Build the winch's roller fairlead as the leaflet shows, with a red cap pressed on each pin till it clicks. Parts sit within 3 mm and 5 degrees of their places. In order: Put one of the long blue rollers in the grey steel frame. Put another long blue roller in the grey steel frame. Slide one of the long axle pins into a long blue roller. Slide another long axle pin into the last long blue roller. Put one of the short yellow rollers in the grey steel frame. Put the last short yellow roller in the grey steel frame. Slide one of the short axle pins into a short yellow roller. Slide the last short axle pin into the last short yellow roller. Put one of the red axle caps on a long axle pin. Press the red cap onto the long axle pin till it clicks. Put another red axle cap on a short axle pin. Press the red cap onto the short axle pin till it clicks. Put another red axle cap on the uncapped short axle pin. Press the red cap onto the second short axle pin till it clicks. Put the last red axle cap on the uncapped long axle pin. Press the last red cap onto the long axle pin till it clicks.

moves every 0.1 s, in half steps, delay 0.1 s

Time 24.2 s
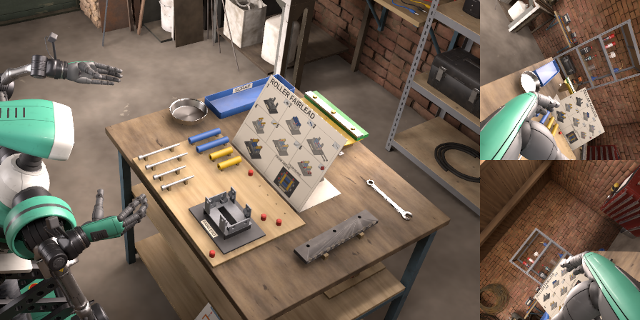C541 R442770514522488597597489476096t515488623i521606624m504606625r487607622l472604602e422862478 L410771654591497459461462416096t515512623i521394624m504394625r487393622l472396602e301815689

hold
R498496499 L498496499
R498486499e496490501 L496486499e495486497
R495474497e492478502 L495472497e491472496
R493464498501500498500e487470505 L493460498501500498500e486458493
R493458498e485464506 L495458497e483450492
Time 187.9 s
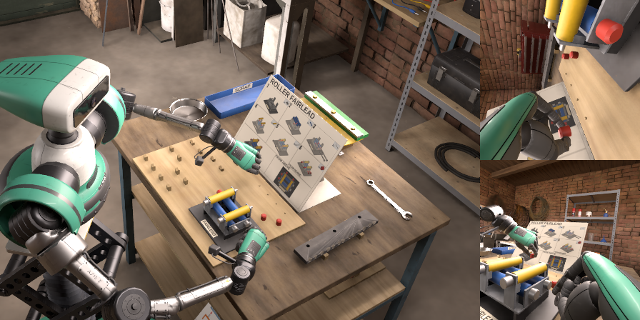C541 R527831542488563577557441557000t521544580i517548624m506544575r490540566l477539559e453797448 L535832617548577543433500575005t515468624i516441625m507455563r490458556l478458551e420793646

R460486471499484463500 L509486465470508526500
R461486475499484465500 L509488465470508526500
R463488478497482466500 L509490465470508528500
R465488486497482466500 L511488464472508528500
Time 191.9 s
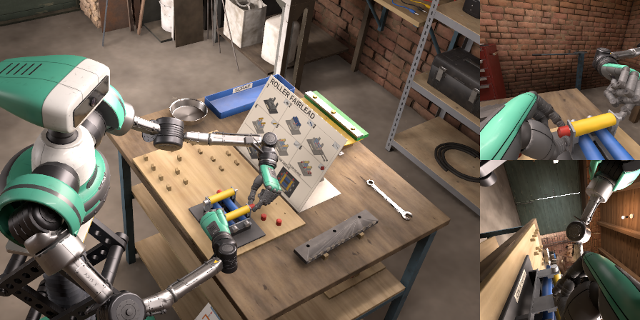C541 R506829551526560576432456558000t521544580i517549625m506544575r490540566l477539559e450799447 L533829570454573449447524582005t515467624i515440626m507455563r490457556l478458551e463796614

Lt501495499i501505499
Ri500498499 L500502500t500499500i500500501
Ri500498499 L500500502t500501500i500499500
Li500499500
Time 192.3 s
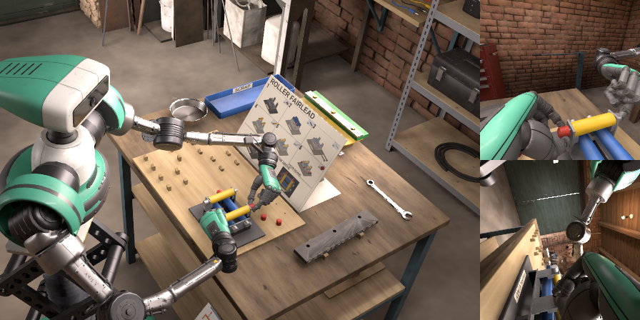C541 R505828551526560576432456558000t521544580i517548624m506544575r490540566l477539559e450799448 L533829570454573449448524582006t514468624i516439626m507455563r490457556l478458551e463796614

Ri500496499 Lt501502500i500498499
Ri500497499 Lt501503500i500497500
Ri501496498 L507502504t500505500i499494499m500502503r500502504l500501503
Ri500497498 L517502510t500503500i499496500m500503505r500501504
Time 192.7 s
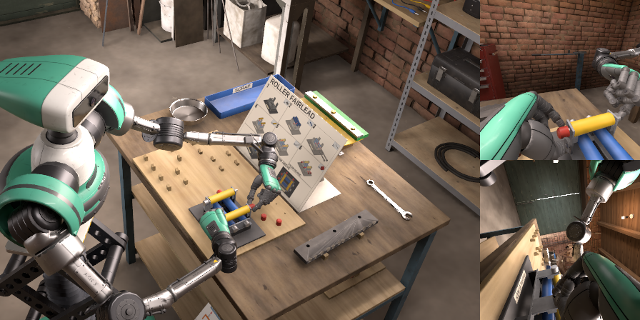C541 R505828551526560576432456558000t521544580i517547624m506544575r490540566l477539559e450800448 L533829571453573449448524582009t515471624i516437626m507455563r490457556l478458551e463796614

L520502520m499501507r500502507l501502506
Ri499500500 L514502530l501501503
Ri501496498 L502504532m500500503r500500503l500500503
Ri500499500 L492504525m500500502r500500502l500500502
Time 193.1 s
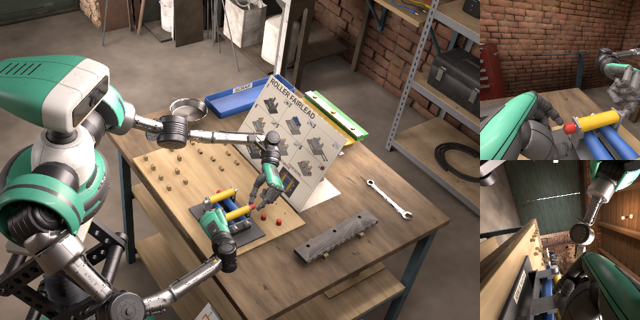C541 R505828551526560576432456558000t521544580i517548624m506544575r490540566l477539559e450800448 L536829574453572449448524582014t515474624i515432626m506457570r490459563l478460556e466793613

R510502506i501493497 L487504514m500500502r500500502
R512502505i500497499 L490502502m500500502
R514502507i501495498 L493502498m500500502r500500502l501500501
R516502506i501495498 L492504494i501503500m500499502
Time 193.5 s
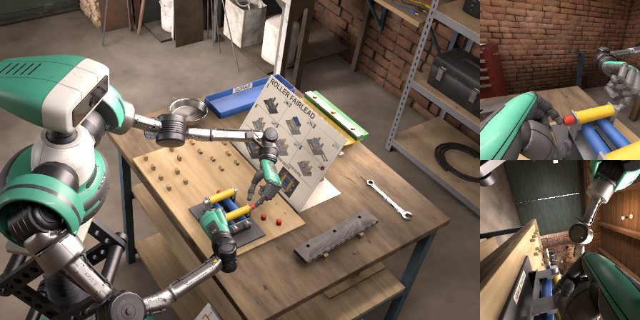C541 R505828551525560576432455558000t521544580i517547624m506544575r490540566l477539559e451800448 L534829577454573449447524582014t515474624i514431626m506458572r490459565l478460558e465794615

R518502508i501493497 L490504492
R521502509i501493497 L487502491i501504499l500501501
R523502511i501492496 L484504487
R526502512i501491496 L484506486i502506499
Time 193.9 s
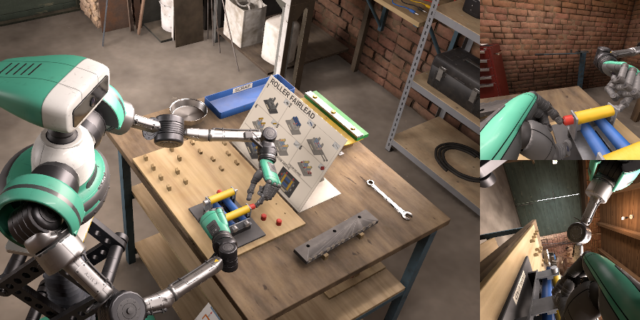C541 R505828552524560576432455557000t521544580i518546623m506544575r490540566l477539559e451799448 L533829577455573449446524581015t515474624i514429626m507457574r490459566l479461559e463795616

L484504486i502507499
Li502508499
R527504508i502491496 L489506488i502509499
R521504503 L496506493i502510499
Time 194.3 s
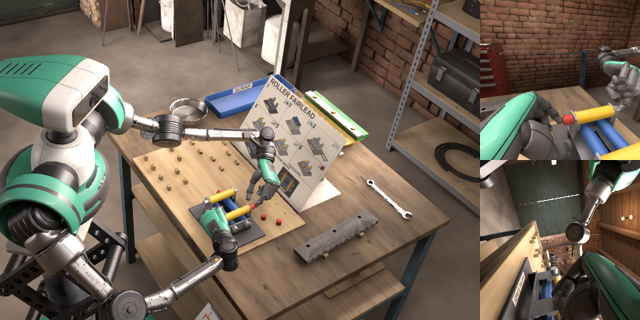C541 R505828552523561576431455557000t521544580i518543623m506544575r490540566l477539559e451799449 L533829577456573448445523580016t515474624i514429626m507457574r490459566l478461560e462796617

R516504500 L504506499
R512504499 L511504503i502510499
R508504498 L512504505i502508498
Li501500500
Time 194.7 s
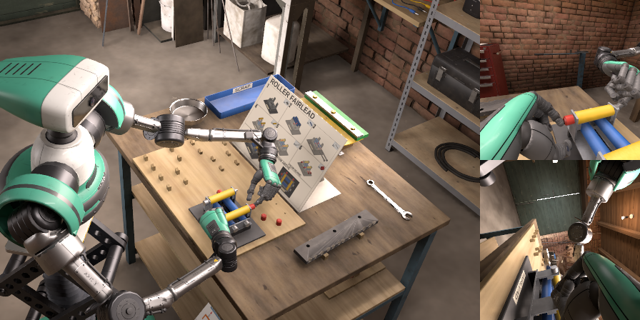C541 R505828551525560576432455558000t521544580i519540621m506544575r490540566l477539559e451799448 L534830577454573449447524581012t515474624i516437625m507457574r490459566l478461560e465794615

Li499495501
L500500500500500500500i498494501
Ri501497498
R502500501i500501501
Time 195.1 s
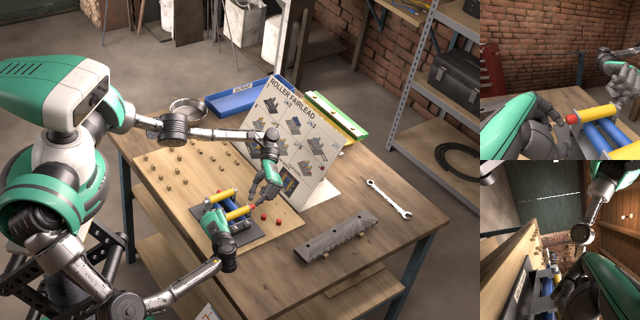C541 R506829551526560576432456559000t521544580i519537620m506544575r490540566l477539559e450800448 L535830578453572449448524582012t515473624i515435625m507457574r490459566l478461560e466792614

Ri498507504 L502498501t500502500i500497500
Ri498508504 L510486508
L520474515
Ri499507503 L523464517500504492500
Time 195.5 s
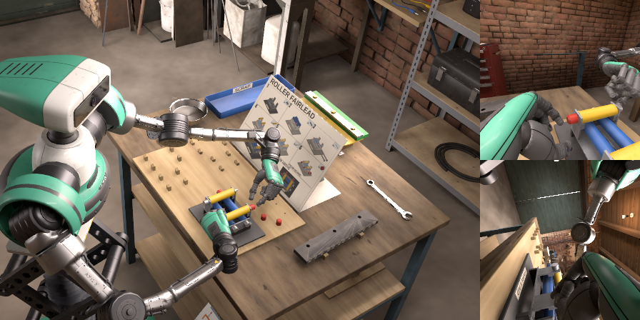C541 R506829551527560575432456559000t521543581i519540621m506544575r490540566l477539559e450800448 L536829578453572449447524582015t515475624i515432625m507457574r490459566l478461560e467791614

Ri499507503 L518460514500510484500
Ri498509503 L510470508500516475500
Ri498510504 L505486503500518469500
Ri498511504 L500500500502520467500
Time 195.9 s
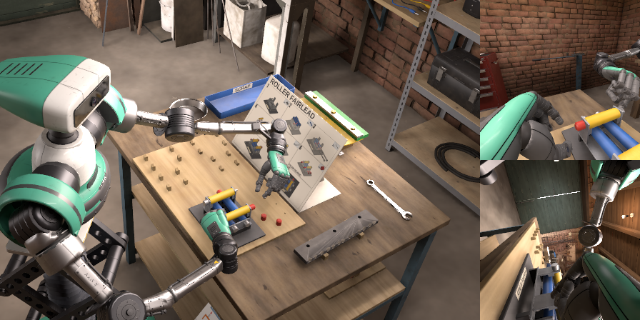C541 R506829551527560575432456559000t521543581i519540622m506544575r490540566l477539559e450800447 L540822581458577452455529585016t515475624i515431625m507457574r490459566l478461560e472785612

Ri498513505 L499504502502520467500
Ri497513505 L498504500500520467500
Ri497514505 L498506500499520465500
Ri497514505 L498508500499520465500
